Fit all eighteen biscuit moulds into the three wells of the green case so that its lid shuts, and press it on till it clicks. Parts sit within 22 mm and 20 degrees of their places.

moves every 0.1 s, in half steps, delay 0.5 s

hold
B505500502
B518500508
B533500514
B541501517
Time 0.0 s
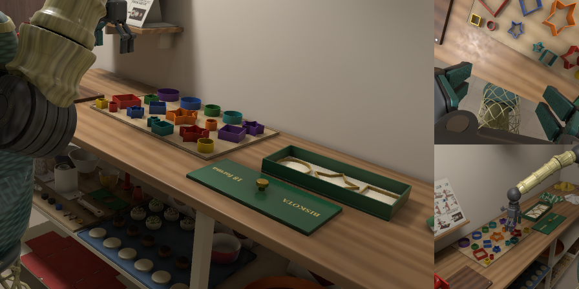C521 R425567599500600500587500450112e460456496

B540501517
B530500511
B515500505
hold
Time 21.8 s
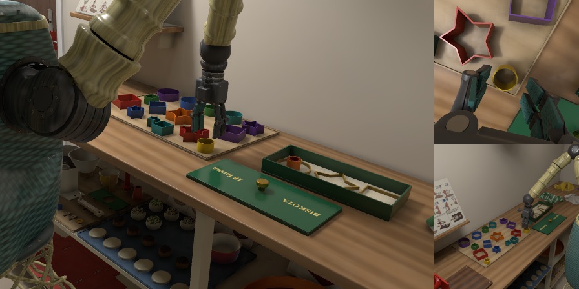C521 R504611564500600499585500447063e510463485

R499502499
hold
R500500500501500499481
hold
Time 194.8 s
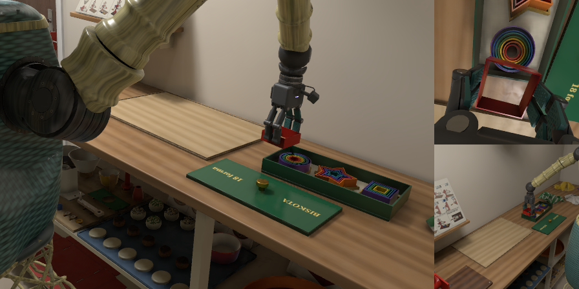C521 R559606553500600500431500427077e524471468

R585504434499496499500e524532454
R585504434499496499500e523532458
R585506434499496499500e515522476
R583506436499496499500e503502508
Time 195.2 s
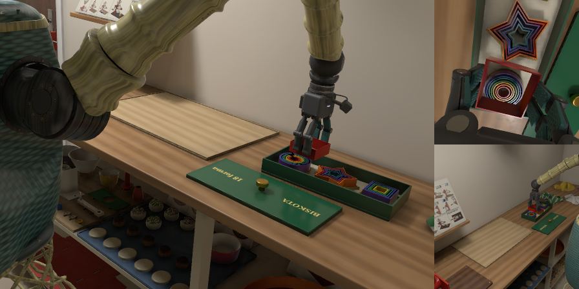C521 R579607536500600500434500425077e531478452

R575504441499496499500e494488536
R567504450500496497500e498494531
R547506462500496497500e507508513
R529510475e513516498
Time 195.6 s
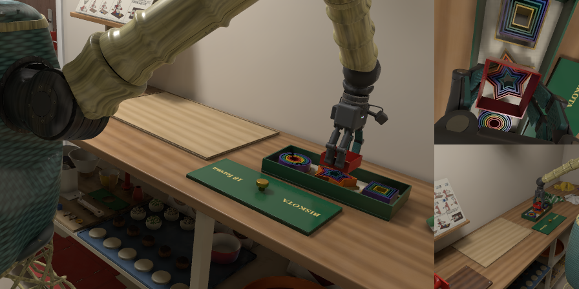C521 R598608522500600500437500423077e536485442

R514508488
hold
hold
hold
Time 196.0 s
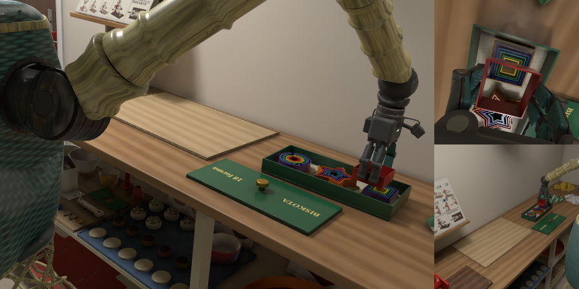C521 R613610511500600500439500421077e536484447

hold
hold
hold
R496496502
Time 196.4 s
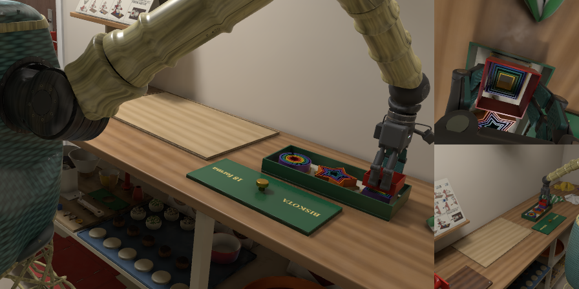C521 R617612508500600500440500420077e538486446

hold
hold
hold
hold
R500516500
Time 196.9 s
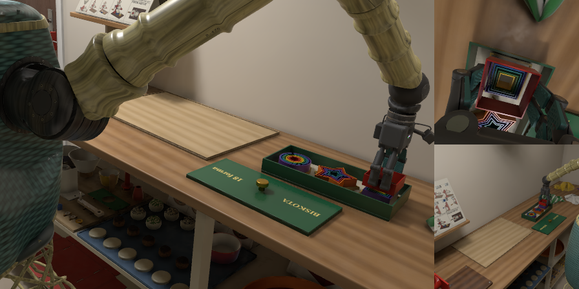C521 R617611508500600500440500420077e538486446

R499534501
R497542503
R496536504500498500500
R494528503
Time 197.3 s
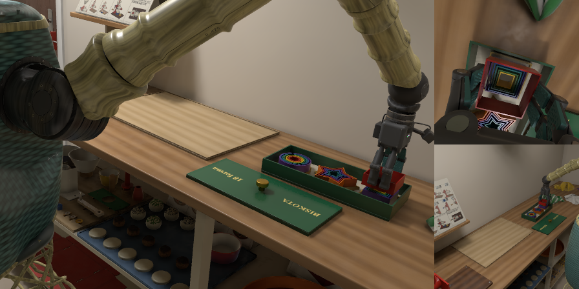C521 R616611508500600500440500420077e538486446

R496520502e510512498
R497510500
R497504500500500500514
hold
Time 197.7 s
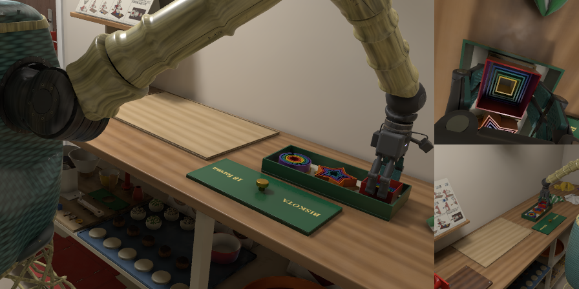C521 R616618508500600500440500420077e540488448

hold
hold
hold
hold
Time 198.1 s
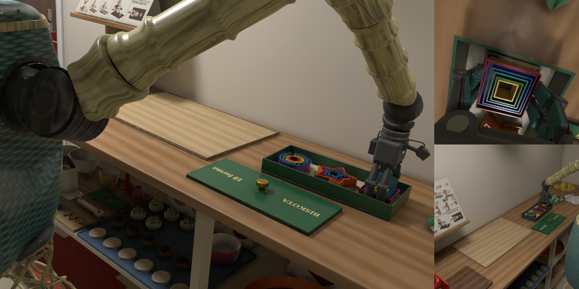C521 R616622508500600500440500420082e542491449

R499468501
R496440502
R477438501501502499500
R453454500500502500464e462454502
R428466500e444434535
R408472501e431424556
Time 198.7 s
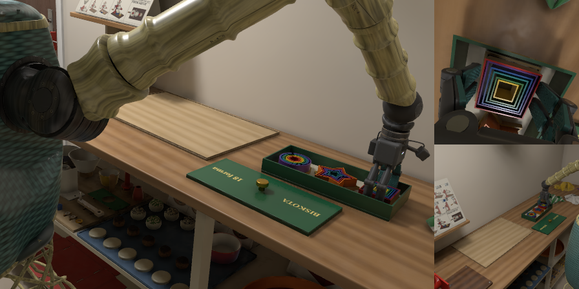C521 R616622508500600500440500420092e541489449

R394476501499502499500e425426556
R390478500e429440543
R392482500499502501500e440452526
R397490498500502503500e439456530
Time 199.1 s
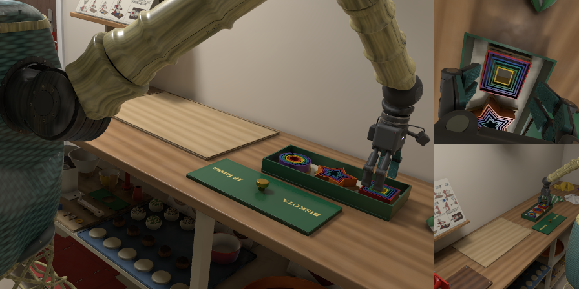C521 R612612508500600501440501420091e535482448

R401496494500502503500
R404500494500502503500
R398496497500502503500
R394494499
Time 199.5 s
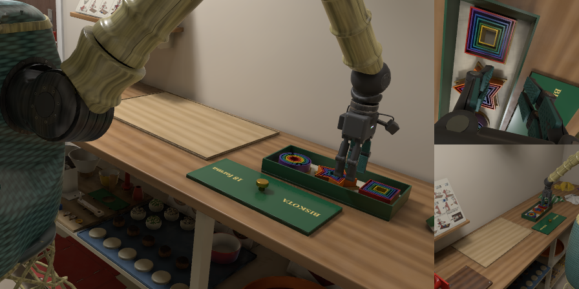C521 R588606508501600500439501421056e514462461

R397500499500502500500e448472503
R408506498
R428514498500502503500
R450516500
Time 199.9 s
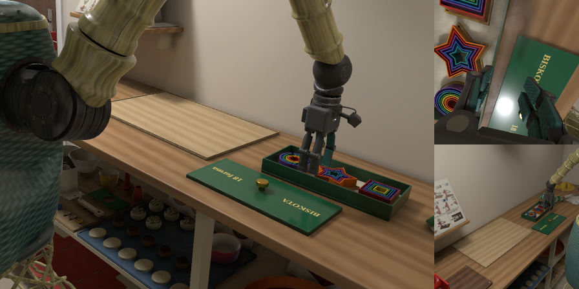C521 R569605507501600500437501422056e503455465

R475510501
hold
hold
R500500500
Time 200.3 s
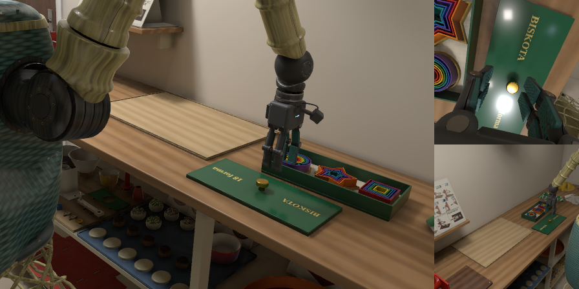C521 R547605507501600500436501423056e491449467

hold
hold
R500500500
R500502500
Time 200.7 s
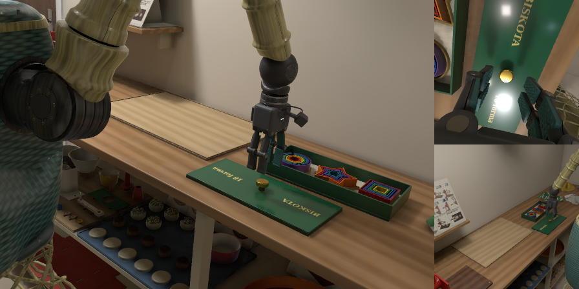C521 R541607506500600500436500423056e489448468

hold
R500500500
hold
hold
R500530500500502500490
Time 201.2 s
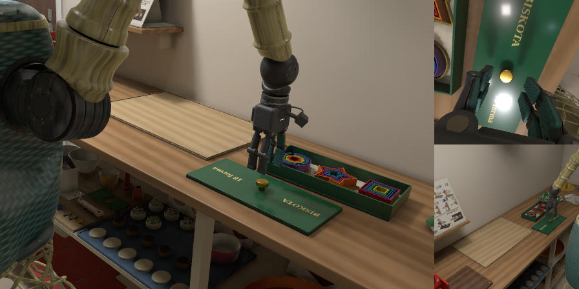C521 R541608506500600500436500423056e489448468

R503558500
R503564500
R500552500
R496534499
R497522500
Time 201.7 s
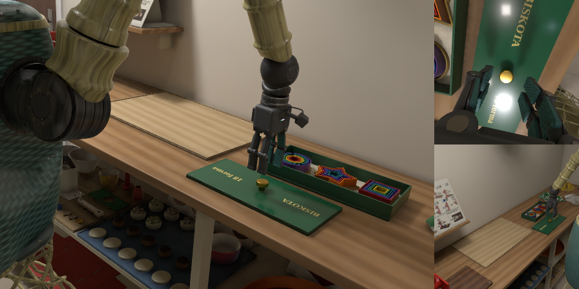C521 R541608506500600500436501423055e491449470

hold
R500504500
R500500500500498500490
R500500500500498500473
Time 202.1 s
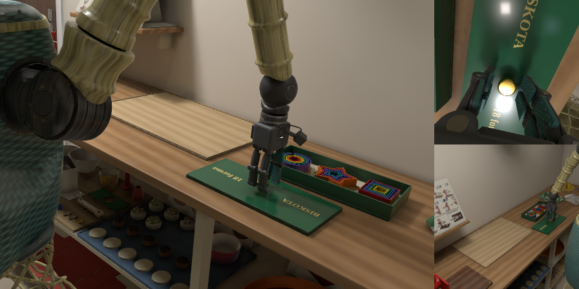C521 R541621506500600500435500424046e500455477

hold
hold
hold
hold
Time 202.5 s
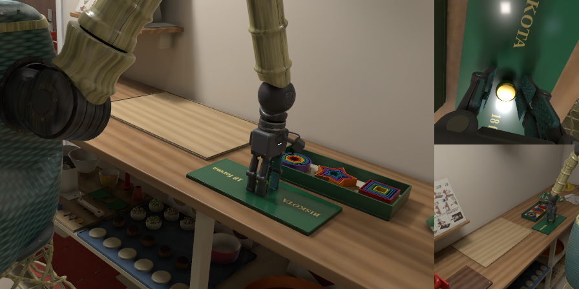C521 R541623506500600500435500424045e501456477

R499484501e490492488
R499464501e473482477
R497438500e452470463
R500424500e444466458
R510438504e464478468
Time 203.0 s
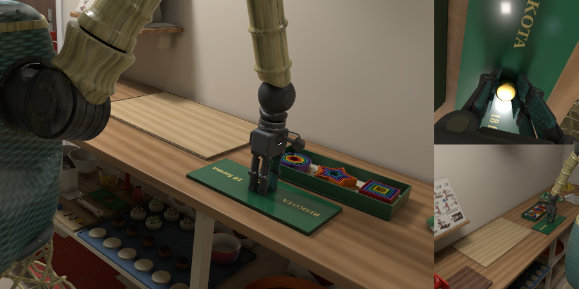C521 R541623506500600500436500423029e501456477

R524464509e490492485
R543474519e504502493
R556470523500498500500e513506495
R571476529e531516502
